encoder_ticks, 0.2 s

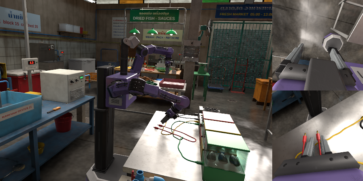R joints 116 44 50 93 105 108 -160, 430 -210 851, -55 23 -81, 38 92 0, 23. L joints 167 -14 -51 98 50 -102 -20, 364 460 1112, 0 0 -100, 0 -100 0, 94. Torso joints 630. Base. Camera 539 -1496 1357, -24 95 -22, 97 25 5
3372,2552,2619,3104,3244,3281,230,23,3953,1893,1462,3164,2620,882,1819,94,630,0,0,2048

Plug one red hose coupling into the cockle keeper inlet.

3355,2570,2623,3143,3253,3241,269,19,3953,1893,1462,3164,2620,883,1819,94,630,0,0,2048
